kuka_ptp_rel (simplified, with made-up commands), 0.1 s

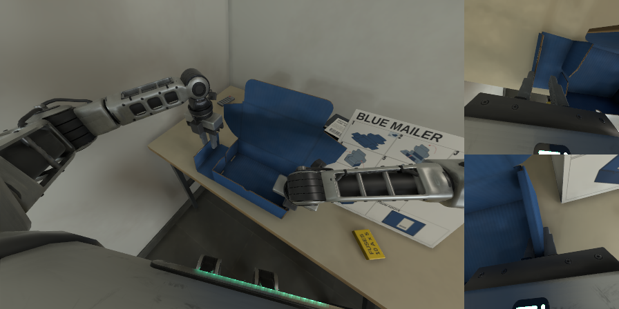R joints 73 34 -111 124 40 -86 120, 354 -127 821, 38 -14 -92, -34 -94 1, 9. L joints 64 39 -69 94 74 -93 31, 461 170 889, -2 -7 -100, -33 -94 8, 30. Torso joints 425. Base. Head 12 52. Camera 111 15 1292, 61 13 -78, 20 -98 0

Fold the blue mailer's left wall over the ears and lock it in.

R: PTP_REL {A1 0.00, A2 0.04, A3 -0.03, A4 0.23, A5 -0.12, A6 -0.15, A7 0.15}
R: GRIP(4.4)
L: PTP_REL {A1 0.46, A2 1.12, A3 0.65, A4 1.05, A5 0.25, A6 -0.32, A7 -0.11}
L: GRIP(27.4)
